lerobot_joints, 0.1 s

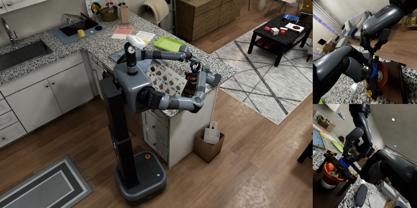R joints 61 27 -60 72 91 -18 -27, 708 110 213, 29 49 -82, 42 71 57, 0, tips 17 37 123, 24 48 123, 6 57 125, -14 43 56. L joints 46 52 -44 98 49 -65 32, 669 178 220, 0 0 -100, -96 30 0, 18, tips 21 -28 123, 25 -64 125, 6 -61 124, -13 -41 58. Torso joints 840. Base. Camera -353 -1154 1494, 31 63 -71, 89 -46 -2
{"right_j1.pos": 60.9, "right_j2.pos": 27.3, "right_j3.pos": -60.1, "right_j4.pos": 72.0, "right_j5.pos": 90.9, "right_j6.pos": -18.1, "right_j7.pos": -26.9, "right_grip.pos": 0, "right_thumb_x.pos": 17.0, "right_thumb_y.pos": 36.7, "right_thumb_z.pos": 123.0, "right_index_x.pos": 23.6, "right_index_y.pos": 48.4, "right_index_z.pos": 122.9, "right_middle_x.pos": 5.6, "right_middle_y.pos": 57.0, "right_middle_z.pos": 125.1, "right_ring_x.pos": -13.5, "right_ring_y.pos": 42.6, "right_ring_z.pos": 56.4, "left_j1.pos": 45.7, "left_j2.pos": 51.6, "left_j3.pos": -43.8, "left_j4.pos": 98.5, "left_j5.pos": 49.2, "left_j6.pos": -64.6, "left_j7.pos": 32.1, "left_grip.pos": 19, "left_thumb_x.pos": 21.2, "left_thumb_y.pos": -28.1, "left_thumb_z.pos": 123.5, "left_index_x.pos": 25.1, "left_index_y.pos": -64.2, "left_index_z.pos": 124.6, "left_middle_x.pos": 5.6, "left_middle_y.pos": -61.4, "left_middle_z.pos": 123.8, "left_ring_x.pos": -13.3, "left_ring_y.pos": -40.7, "left_ring_z.pos": 58.1, "t1.pos": 839.8, "forward.pos": 0.0, "left.pos": 0.0, "turn_left.pos": 0.0}

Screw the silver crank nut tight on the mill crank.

{"right_j1.pos": 60.6, "right_j2.pos": 26.9, "right_j3.pos": -59.6, "right_j4.pos": 71.3, "right_j5.pos": 91.6, "right_j6.pos": -18.1, "right_j7.pos": -28.3, "right_grip.pos": 0, "right_thumb_x.pos": 17.5, "right_thumb_y.pos": 46.5, "right_thumb_z.pos": 120.0, "right_index_x.pos": 23.7, "right_index_y.pos": 46.4, "right_index_z.pos": 122.1, "right_middle_x.pos": 5.6, "right_middle_y.pos": 43.3, "right_middle_z.pos": 117.5, "right_ring_x.pos": -13.4, "right_ring_y.pos": 42.6, "right_ring_z.pos": 56.3, "left_j1.pos": 46.0, "left_j2.pos": 51.3, "left_j3.pos": -43.9, "left_j4.pos": 98.0, "left_j5.pos": 49.5, "left_j6.pos": -64.7, "left_j7.pos": 31.9, "left_grip.pos": 22, "left_thumb_x.pos": 21.3, "left_thumb_y.pos": -27.1, "left_thumb_z.pos": 123.5, "left_index_x.pos": 25.1, "left_index_y.pos": -67.2, "left_index_z.pos": 124.6, "left_middle_x.pos": 5.6, "left_middle_y.pos": -62.8, "left_middle_z.pos": 123.6, "left_ring_x.pos": -13.4, "left_ring_y.pos": -40.5, "left_ring_z.pos": 58.6, "t1.pos": 839.7, "forward.pos": 0.0, "left.pos": 0.0, "turn_left.pos": 0.0}
